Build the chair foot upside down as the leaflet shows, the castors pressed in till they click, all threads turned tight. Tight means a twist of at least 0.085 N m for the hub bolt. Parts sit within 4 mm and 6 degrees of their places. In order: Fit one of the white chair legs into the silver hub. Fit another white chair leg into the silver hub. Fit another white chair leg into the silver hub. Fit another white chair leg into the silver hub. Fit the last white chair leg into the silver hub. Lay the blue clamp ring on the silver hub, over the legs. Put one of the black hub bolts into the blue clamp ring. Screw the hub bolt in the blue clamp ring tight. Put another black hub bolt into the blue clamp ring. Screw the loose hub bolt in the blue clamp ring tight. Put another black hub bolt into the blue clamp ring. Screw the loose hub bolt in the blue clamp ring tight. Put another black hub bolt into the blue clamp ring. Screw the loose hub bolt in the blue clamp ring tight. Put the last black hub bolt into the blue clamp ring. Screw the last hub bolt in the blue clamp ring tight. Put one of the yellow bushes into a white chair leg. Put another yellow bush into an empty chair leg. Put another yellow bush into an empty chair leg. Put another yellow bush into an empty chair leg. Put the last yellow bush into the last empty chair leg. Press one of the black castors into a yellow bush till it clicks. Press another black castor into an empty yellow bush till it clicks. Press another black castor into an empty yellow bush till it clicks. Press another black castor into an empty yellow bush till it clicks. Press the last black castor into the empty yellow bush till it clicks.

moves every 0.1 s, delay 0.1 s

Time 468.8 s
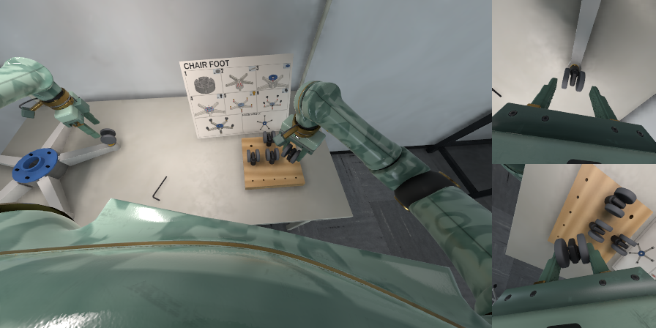C562 R538614320501600500416500554046e593578277 L355623350501600501457500590062e375545283

R498496495500477500500e503495502
R499497498500488501500
R500499499
hold
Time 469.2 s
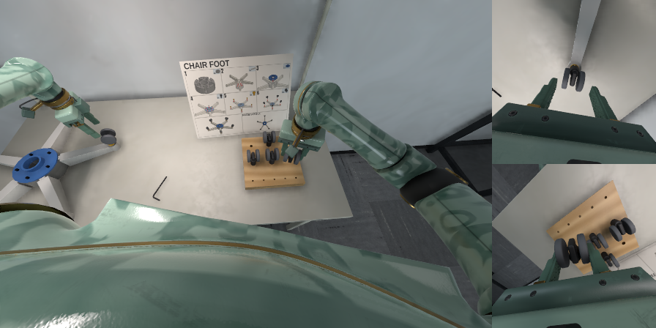C562 R537613319500600500404500527046e594577278 L355623350501600501457500590062e375545283

hold
hold
B500503504
B500508511
B499513520
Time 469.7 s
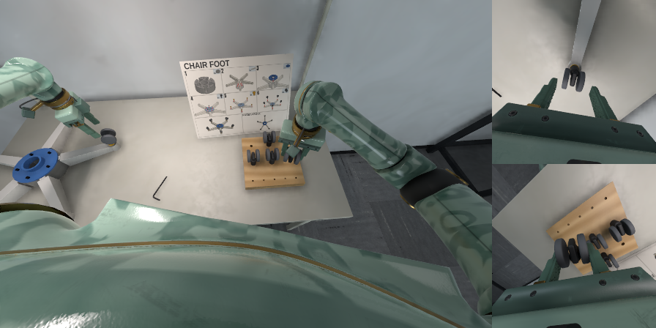C562 R537613319500600500404500527046e593577278 L355623350501600501457500590062e374545283

R498499500500500499500 B498519529
B498525537
B498530545
B497534551
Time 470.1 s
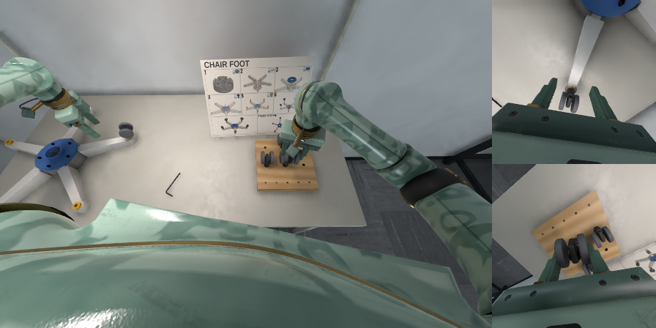C562 R537613319500600500404500527046e591577280 L355623350501600501457500590062e371545281

B496539558
B496543564
B495547569
B494549572
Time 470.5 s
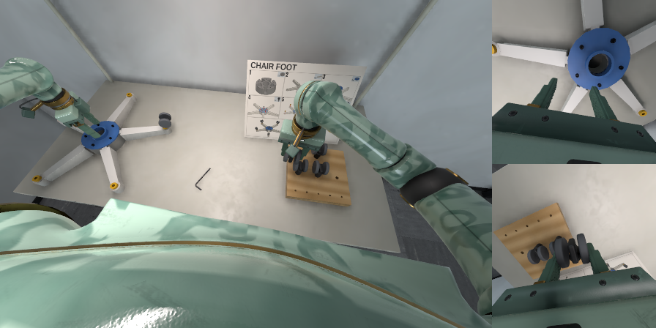C562 R537613319501600500404500527046e589577281 L355623350501600501457500590062e370545280

B494551576
B494552577
B494553579
B494553579
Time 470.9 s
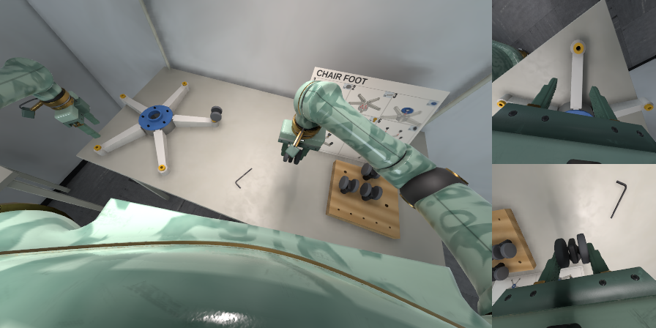C562 R537613319501600500404501527046e589577281 L355623350501600501457500590062e370545280

B494552578
B494551576
B495549573
B495547570
